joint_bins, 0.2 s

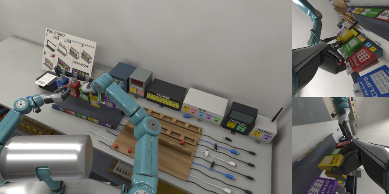R joints 99 8 -59 71 65 -72 -23, 660 24 178, 40 -9 -91, 31 95 4, 48, tips 15 15 125, 21 77 126, 4 78 125. L joints 63 42 -36 86 129 -35 -150, 696 177 195, 94 -34 3, 35 93 -11, 9, tips 15 -34 124, 21 -59 125, 3 -59 124. Torso joints 202. Base. Camera -123 -229 948, 72 -2 -70, 1 -100 5

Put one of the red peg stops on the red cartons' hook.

129 126 129 120 130 130 122 87 128 128 128 128 128 128 128 128 128 128 128 128 128 128 128 128 0 128 128 128 128 128 128 128 128 128 128 128 128 128
